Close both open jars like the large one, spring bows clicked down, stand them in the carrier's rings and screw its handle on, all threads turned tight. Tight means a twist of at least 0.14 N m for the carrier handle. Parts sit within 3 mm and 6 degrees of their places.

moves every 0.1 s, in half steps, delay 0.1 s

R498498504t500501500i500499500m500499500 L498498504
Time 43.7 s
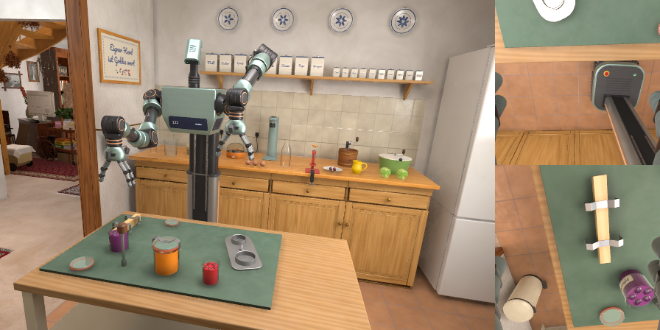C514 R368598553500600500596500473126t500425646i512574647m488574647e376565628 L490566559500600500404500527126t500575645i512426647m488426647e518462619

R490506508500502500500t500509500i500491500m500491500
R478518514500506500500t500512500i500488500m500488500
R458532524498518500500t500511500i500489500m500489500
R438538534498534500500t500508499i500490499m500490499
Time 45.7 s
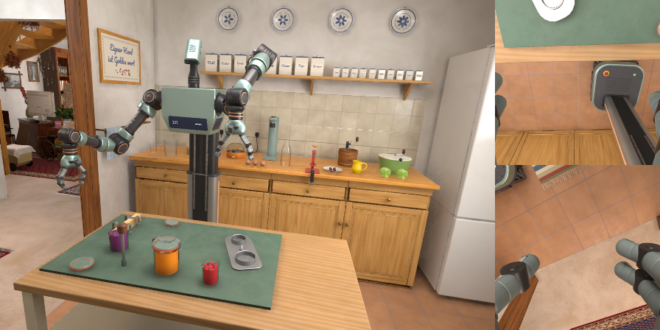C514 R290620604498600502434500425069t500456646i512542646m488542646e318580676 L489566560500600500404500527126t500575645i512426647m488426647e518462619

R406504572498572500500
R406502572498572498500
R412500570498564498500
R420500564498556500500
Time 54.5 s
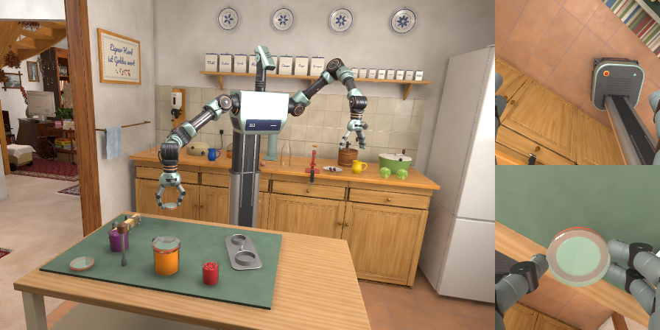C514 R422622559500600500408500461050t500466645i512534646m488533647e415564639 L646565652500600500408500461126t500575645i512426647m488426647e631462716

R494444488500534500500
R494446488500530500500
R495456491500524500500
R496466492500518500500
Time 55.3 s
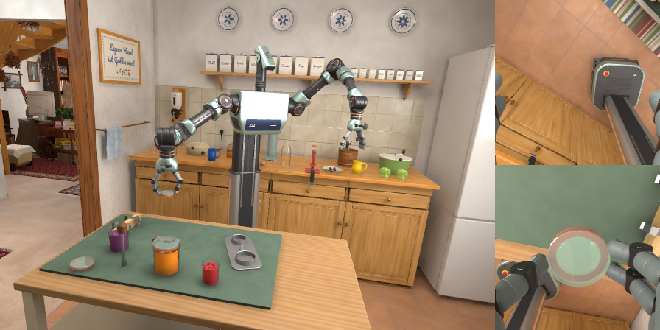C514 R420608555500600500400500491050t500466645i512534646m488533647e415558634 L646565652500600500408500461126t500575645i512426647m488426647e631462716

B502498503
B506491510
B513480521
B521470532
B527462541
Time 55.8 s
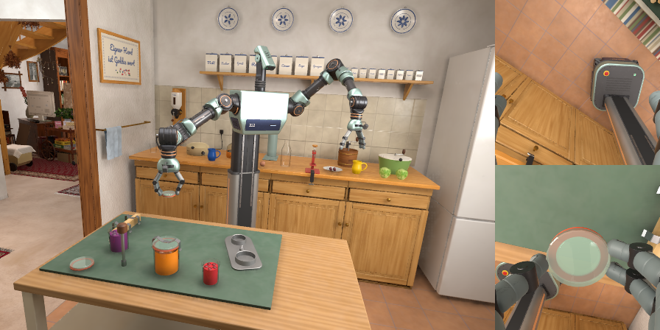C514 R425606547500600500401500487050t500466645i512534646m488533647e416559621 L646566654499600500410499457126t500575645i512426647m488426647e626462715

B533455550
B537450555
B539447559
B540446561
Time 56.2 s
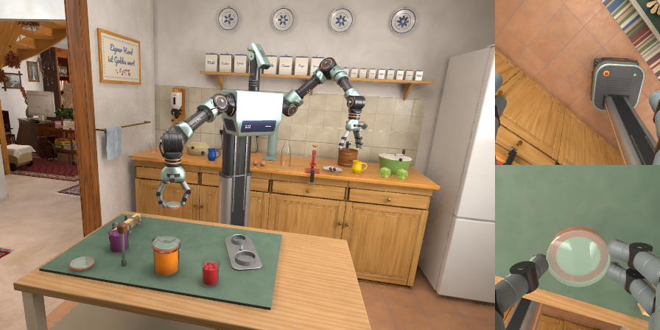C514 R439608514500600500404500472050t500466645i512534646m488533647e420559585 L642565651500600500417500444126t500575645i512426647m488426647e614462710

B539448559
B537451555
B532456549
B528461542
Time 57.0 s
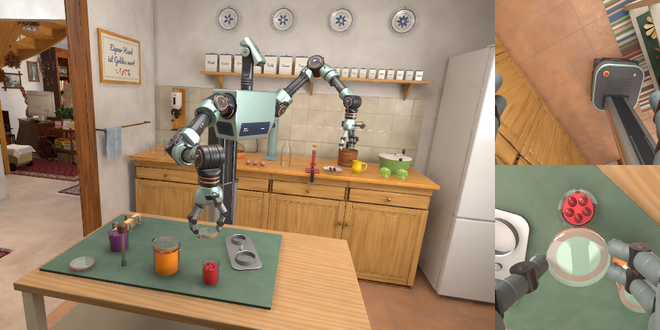C514 R476608464500600501414501449050t500466645i512533646m488533647e439559533 L637565648500600501434501425126t500575645i512426647m488426647e597461697

R501490511497500499500
hold
R500506491
hold
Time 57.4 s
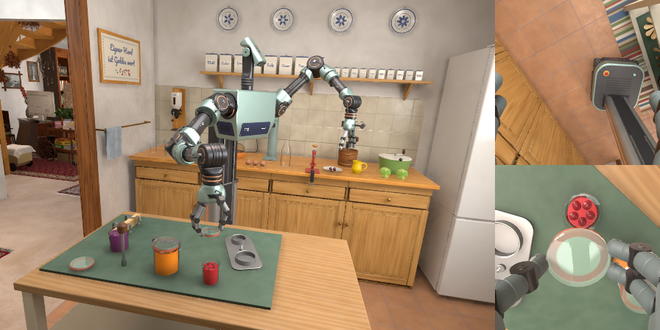C514 R476605468500600499414500449050t500466645i512533646m488533647e439559534 L638565652500600499434499425126t500575645i512426647m488426647e597461698

hold
hold
hold
hold
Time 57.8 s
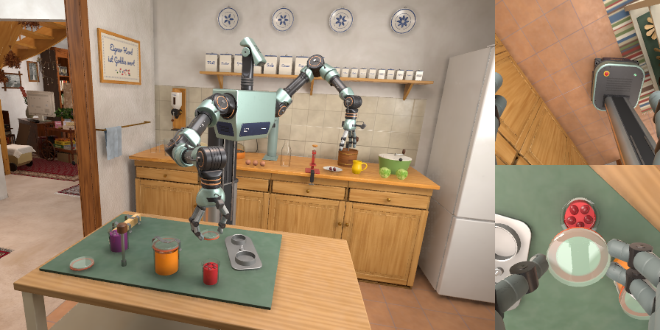C514 R476607466501600500414501449050t500466645i512533646m488533647e439559534 L638565649500600500434500425126t500575645i512426647m488426647e597461698

hold
R504522489
R505544479
R507564474503500501500
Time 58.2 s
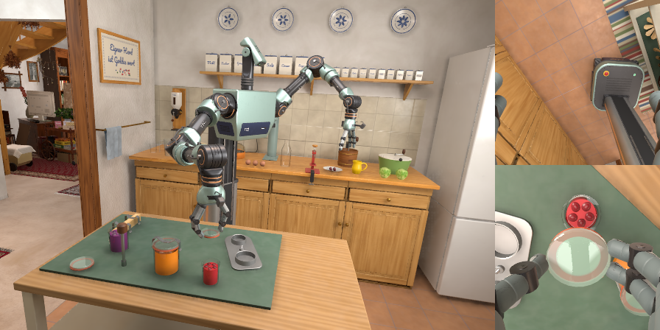C514 R476609466500600500414500449050t500466645i512533646m488533647e441561534 L638565651500600500434500425126t500575645i512426647m488426647e597461698

R509572473
R508566480501500502500
R505554487
R502542490
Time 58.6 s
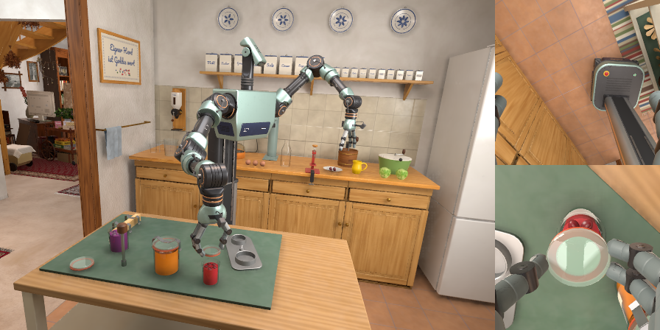C514 R478621463500600502414501449050t500466645i512533646m488533647e449564534 L638565650500600500434500425126t500575645i512426647m488426647e597461698

R500534491
R498522492
R501514493
hold
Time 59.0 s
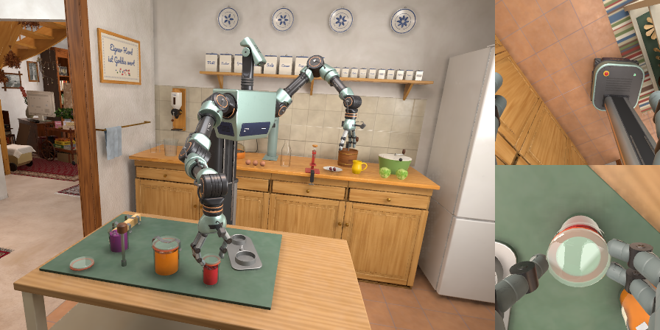C514 R478627462500600501414500449050t500466645i512534646m488533647e452565534 L638565650500600500434500425126t500575645i512426647m488426647e597461698

R502506495 L502502495
hold
hold
hold
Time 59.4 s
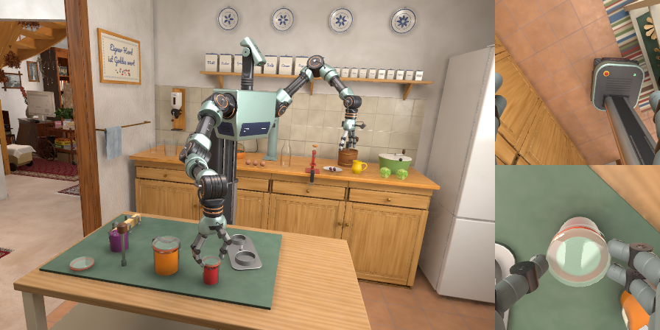C514 R478628462499600501414500449050t500466645i512534646m488533647e452565534 L638565650500600500434500425126t500575645i512426647m488426647e597461698

hold
R501506493
R499508489
R500510487
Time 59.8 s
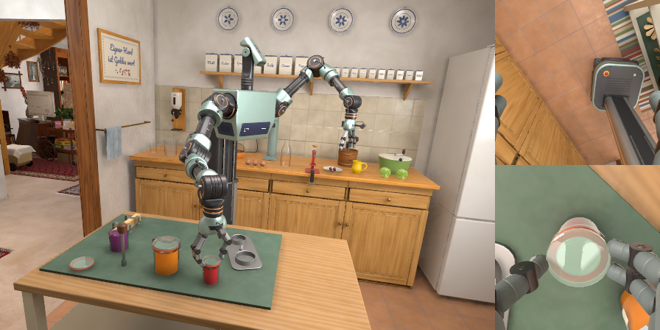C514 R478628462499600501414500449050t500466645i512533646m488533646e453565534 L638565650500600500434500425126t500575645i512426647m488426647e597461698

hold
hold
Rt500510498i500493499
Rt500505499i500497500m500496499
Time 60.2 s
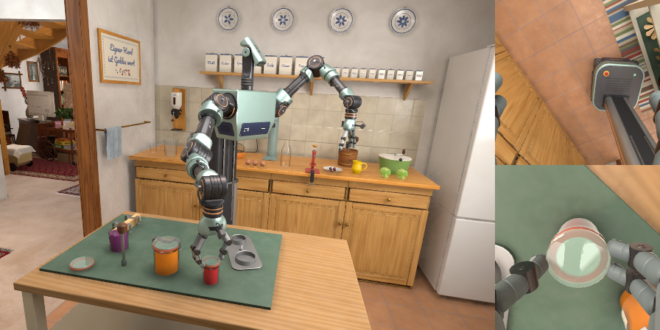C514 R478628461500600501414500449050t500466645i512533646m488533646e453564533 L638565650500600500434500425126t500575645i512426647m488426647e597461697

R500508491t500499500i500501500m500501500
Rt500498500i500502500m500502500
R500500491t500497500i500503500m500503500
R500490491t500497500i500504500m500504500
R500474491500504500500t500491500i500509500m500510500
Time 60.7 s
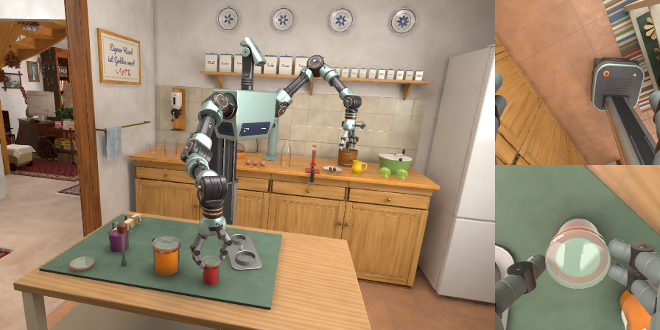C514 R478628461500600501414500449055t500463645i512535646m488535646e453565533 L638565650500600500434500425126t500575645i512426647m488426647e597461697

R500462491497508499500t500487500i500514500m500514500
R497454486494516496500
R495454480493524495500t500493500
R496456478491530495500
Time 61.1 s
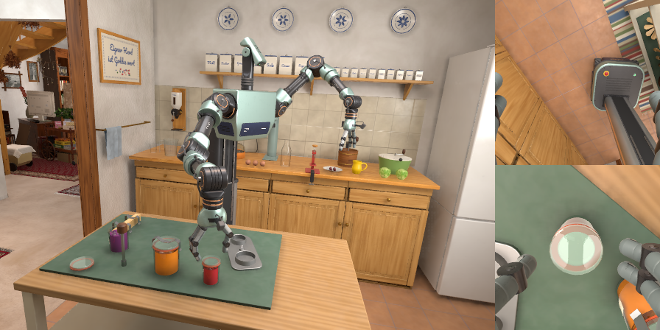C514 R477619460501600498410500456080t500451645i512548647m488548647e448562533 L638565650500600500434500425126t500575645i512426647m488426647e597461698

R496458478489530496500
R497460479489530496500
R497460479492526497500
R495462480495520498500
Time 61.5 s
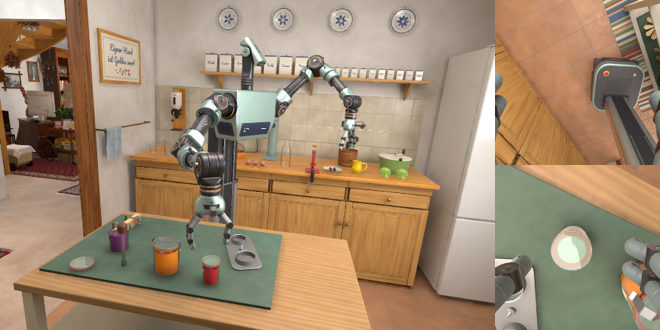C514 R477610457502600491403500474083t500449645i512550646m488549646e444560533 L638565650500600500434500425126t500575645i512426647m488426647e597461698

R497466481496512500500
R500482487
R500496491500502500500
hold
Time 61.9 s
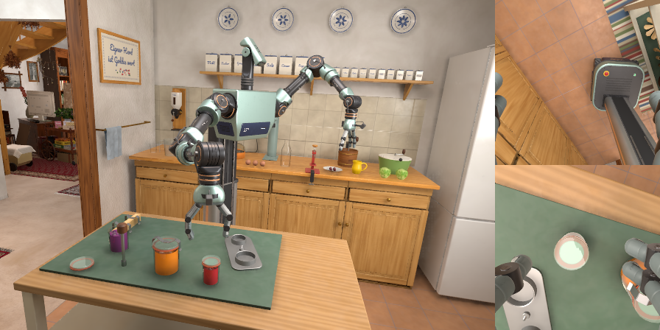C514 R476603454502599487401500484083t500449645i512550646m488549646e443558531 L638565650500600500434500425126t500575645i512426647m488426647e597461698

hold
B498498499
B491494497
B482488494
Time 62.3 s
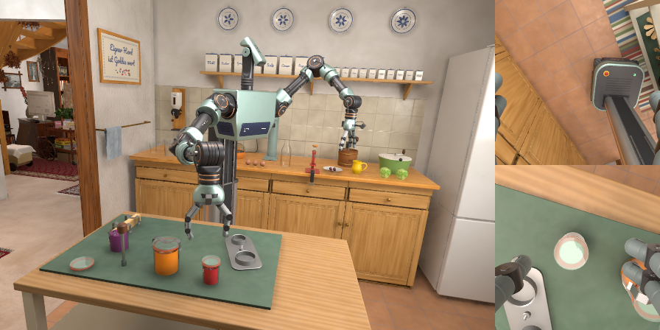C514 R475603454502599487401500485083t500449645i512550646m488549646e441557532 L638565650500600500434500425126t500575645i512426647m488426647e595461697

B472482492
B462476489
B454471486
B449467484
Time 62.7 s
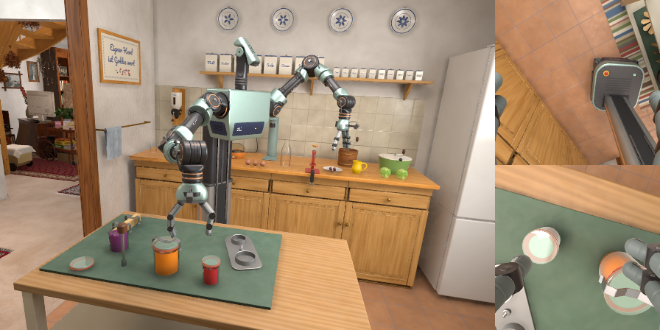C514 R459603457501599487401500487083t500449645i512550646m488549646e427557535 L626566649499600500432499427126t500575645i512426647m488426647e584460697

B446465484
B444464483
B443464482
B444464483
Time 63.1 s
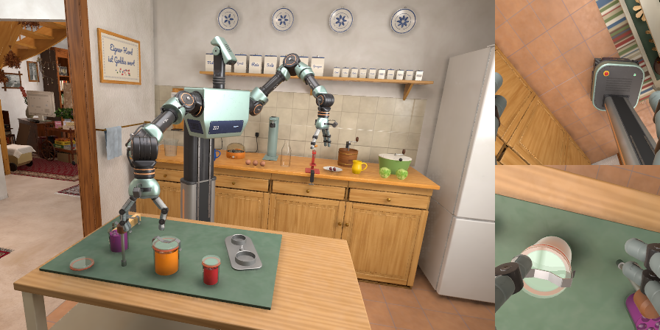C514 R417603464501599487400500492083t500449645i512550646m488549646e387557544 L594565646500600500428500430126t500575645i512426647m488426647e554461697

B447466484
B452469485
B459474487
B467479490
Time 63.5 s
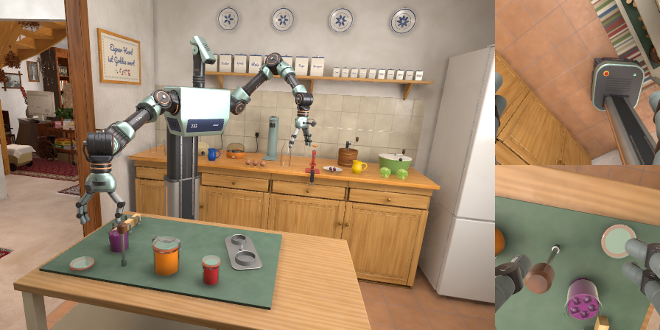C514 R382603472501599487400500497083t500449645i512550646m488549646e358557553 L567565646500600500425500434126t500575645i512426647m488426647e532461698

B476485493
B486491496
hold
hold
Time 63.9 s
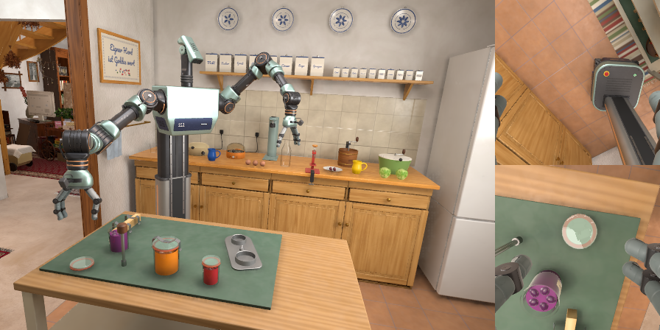C514 R369603476500599487400500499083t500449645i512550646m488549646e349558556 L557565646500600500424500435126t500575645i512426647m488426647e524461698

hold
hold
hold
hold
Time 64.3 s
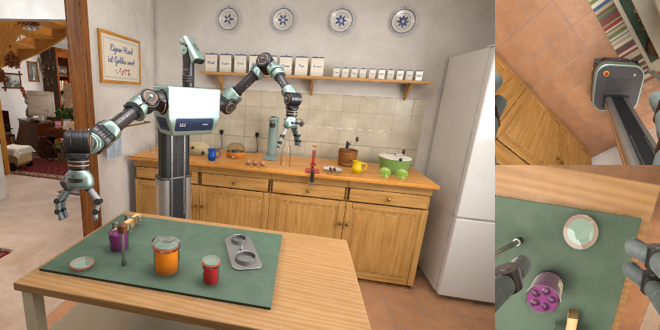C514 R370603475500599487400500499083t500449645i512550646m488549646e348557556 L559566646500600500424500435126t500575645i512426647m488426647e524461699

hold
hold
hold
hold
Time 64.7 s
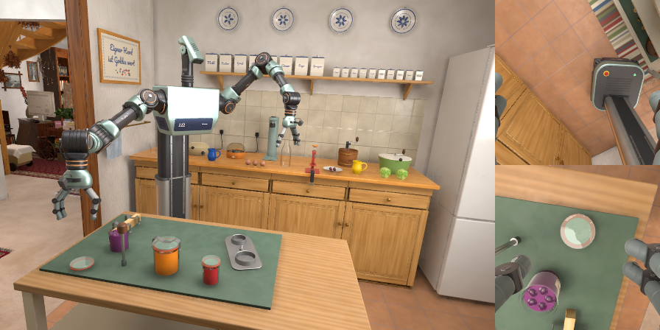C514 R369603475500599487400500499083t500449645i512550646m488549646e348557556 L558565646500600500424500435126t500575645i512426647m488426647e524461699

R499520496
R495540496
R492562496
R494576495
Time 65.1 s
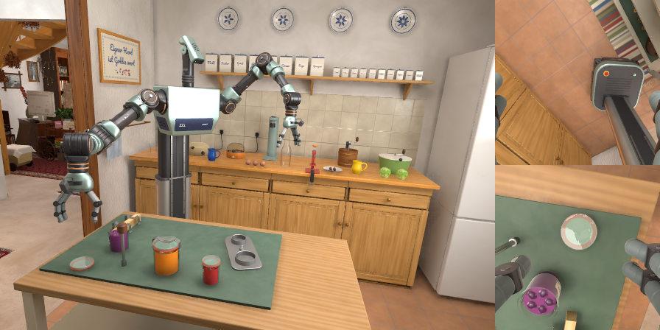C514 R369608475500599487400500499083t500449645i512550646m488549646e349559557 L558565646500600500424500435126t500575645i512426647m488426647e524461699

R495588496
R495584496
R494570495 L501502494
R495550493
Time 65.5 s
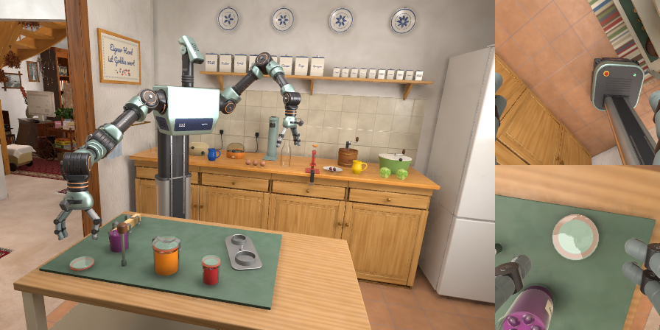C514 R368625476500599488400500499083t500449645i512550646m488549646e352564559 L558565646500600500424500435126t500575645i512426647m488426647e524461699

R498528494
R498512494
hold
hold
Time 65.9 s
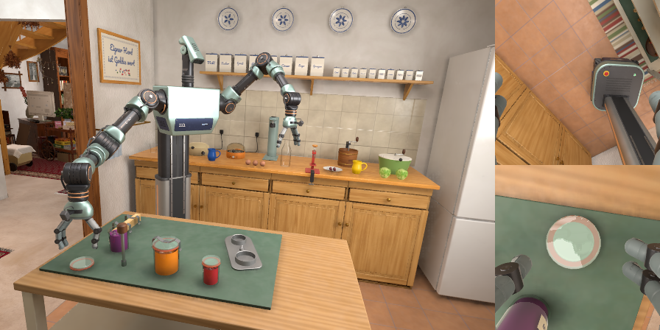C514 R368629476500599487400500499083t500449645i512550646m488549646e353565559 L558565646500600500424500435126t500575645i512426647m488426647e524461699

R503516493
R504530492
R507544493
R509552492500502500500
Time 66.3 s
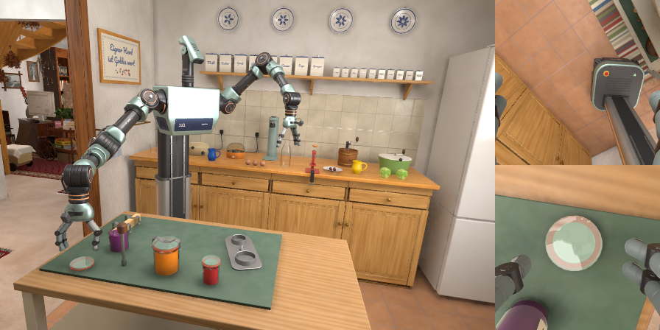C514 R368632476500599487400500499083t500449645i512550646m488549646e355566559 L558565646500600500424500435126t500575645i512426647m488426647e524461699

R504550492
R502540492
R500532493
R500526493
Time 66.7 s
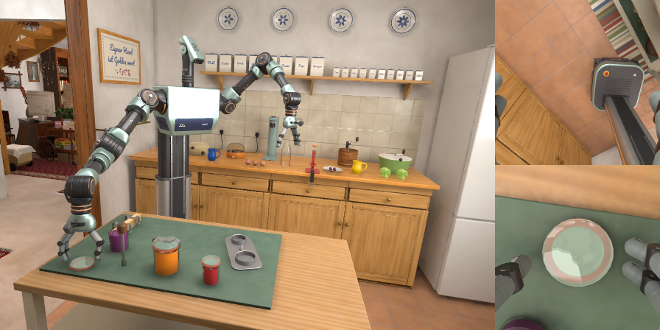C514 R369641476500599487400500499083t500449645i512550646m488549646e360567558 L558565646500600500424500435126t500575645i512426647m488426647e524461699

R497516492
R497512492
hold
hold
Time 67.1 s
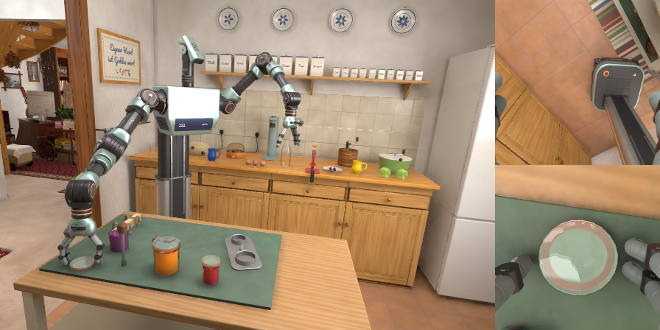C514 R369644476500599487400500499083t500449645i512550646m488549646e362567558 L558565646500600500424500435126t500575645i512426647m488426647e524461699

hold
Rt500506500i500494500m500494500
hold
hold
Ri500495500m500495500
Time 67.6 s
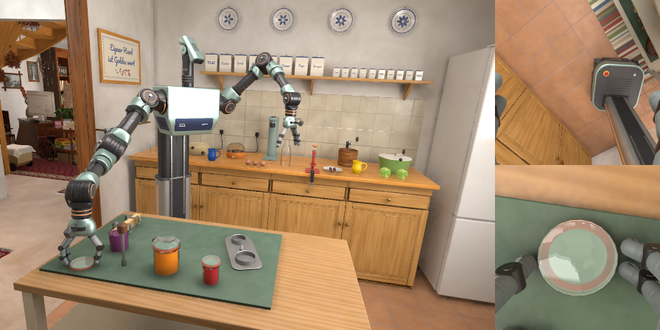C514 R369644476500599487400500499073t500455645i512545646m488544646e362567558 L558565646500600500424500435126t500575645i512426647m488426647e524461699

Ri500495500m500495500
Rt500496500i500495500m500495500
Ri500495500m500495500
Ri500495500m500495500
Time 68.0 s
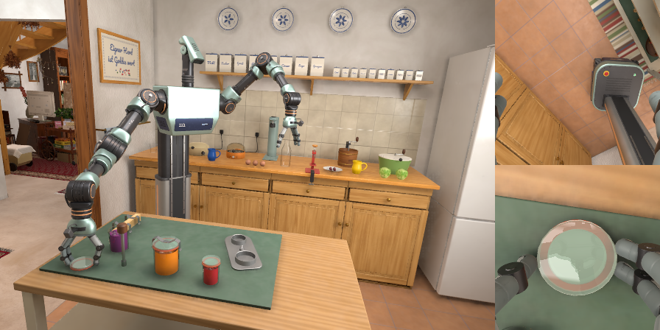C514 R369644476500599487400500499070t500453645i512540646m488540646e362567558 L558565646500600500424500435126t500575645i512426647m488426647e524461699

Ri500495500m500495500
Ri500495500m500495500
Ri500495500m500495500
Rt500503500i500499500m500499500
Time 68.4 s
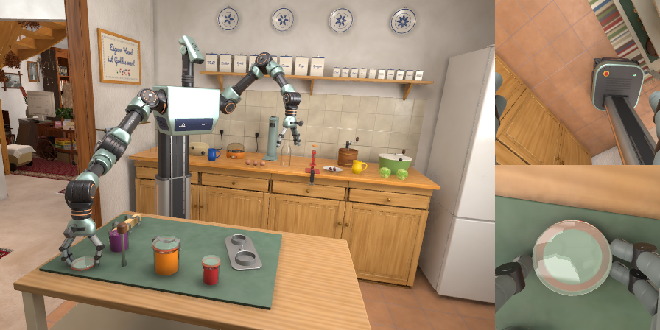C514 R369644476500599487400500499068t500451645i512536647m488536647e362567558 L558565646500600500424500435126t500575645i512426647m488426647e524461699

Rt500508500i500498500m500498500
Rt500513499i500495499m500495499
Rt500514500i500492499m500492499
hold
R500500493t500512499i500490498m500490498
R500492493t500512499
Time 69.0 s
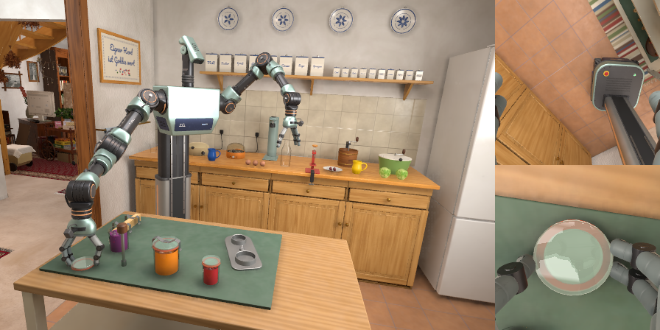C514 R369644476500599487400500499065t500454646i512536647m488536647e361567558 L558565646500600500424500435126t500575645i512426647m488426647e524461699

R500480493500498500500
R504466495500496500500
R509450499500492500500
R518436505502486499500
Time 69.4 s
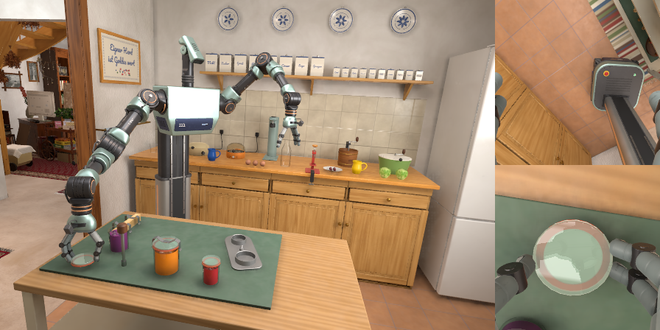C514 R370638476500599487400500497065t500454645i512536646m488535646e357567559 L558565646500600500424500435126t500575645i512426647m488426647e524461699

R525424507502478499500
R532418512500472500500
R533418513500474500500
R533424513500480500500
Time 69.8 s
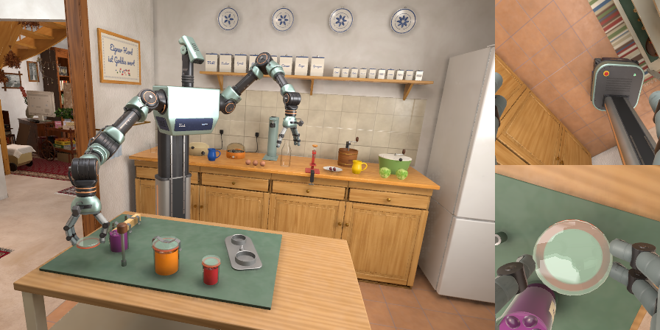C514 R376621479502599487402500481065t500454645i512536646m488535646e350565560 L558565646500600500424500435126t500575645i512426647m488426647e524461699

R529438507500488500500
R523456501502494499500
R516472499
R508490497
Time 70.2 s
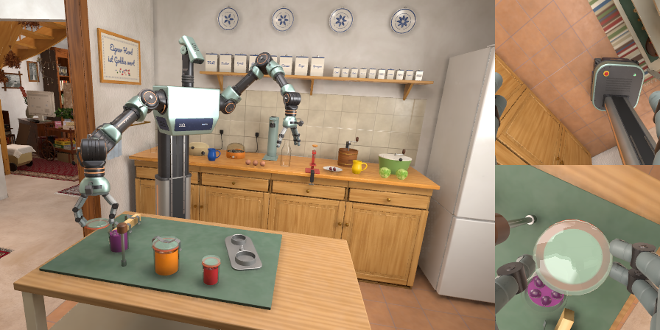C514 R381608482503599487404500473065t500454645i512536646m488535646e349563559 L558565646500600500424500435126t500575645i512426647m488426647e524461699

R502500496500500500500
hold
hold
B496502500
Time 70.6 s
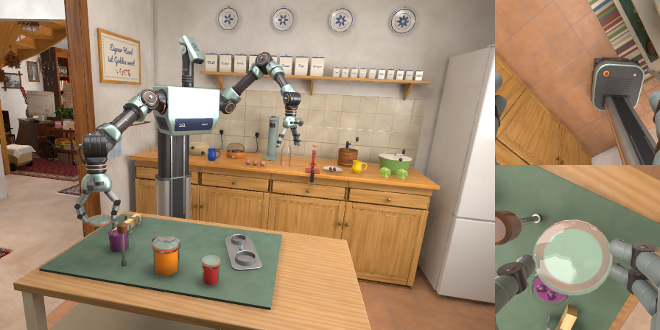C514 R382607482503599487404500473065t500454645i512536646m488535646e349563559 L558565646500600500424500435126t500575645i512426647m488426647e524461699

B485507500
B470513500
B458518500
B453520500
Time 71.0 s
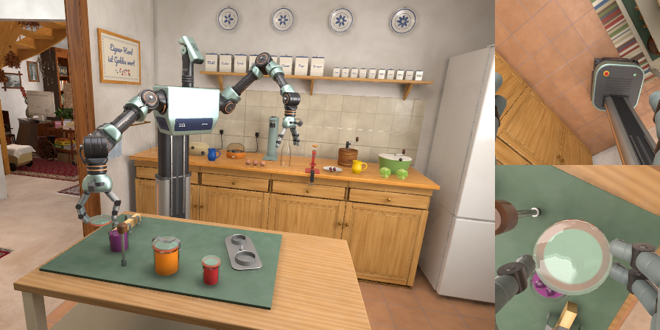C514 R380609489503599488404500473065t500454645i512536646m488535646e345563571 L556566653499600501424500435126t500575645i512426647m488426647e521461711

B456519500
B466515500
B483508500
hold
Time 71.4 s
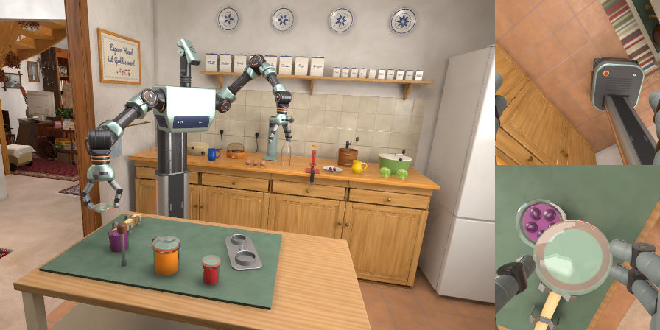C514 R373607509504599487404500473065t500454645i512536646m488535646e341563586 L549565674500600499424500435126t500575645i512426647m488426647e516461726

hold
hold
hold
hold
